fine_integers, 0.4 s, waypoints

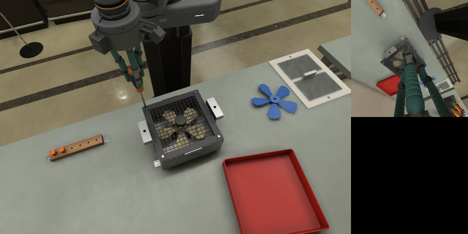R 406 -134 255, 0 0 -100, -96 -28 0, 31. Base. Camera 807 -63 687, -50 4 -86, 15 99 -4
40617,-13386,25460,-25143,18775,-31,3089,0,0,0

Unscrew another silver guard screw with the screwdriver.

40648,-13188,25460,-13718,28276,-40,2163,4,-34,0
